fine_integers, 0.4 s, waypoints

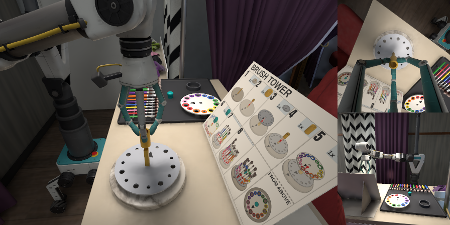R 467 -608 160, 0 0 -100, 0 100 0, 21, tips 0 -18 199, 14 8 199, -15 9 199. Base. Camera 489 -973 466, 9 83 -56, 99 -11 0
46730,-60783,16042,34,-31373,-49,2144,0,-1768,19889,1398,815,19871,-1522,862,19938,0,0,0

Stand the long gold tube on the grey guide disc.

46710,-60681,13571,23,-31552,-123,652,0,-807,19631,196,31,19471,-198,95,19494,3,-5,0
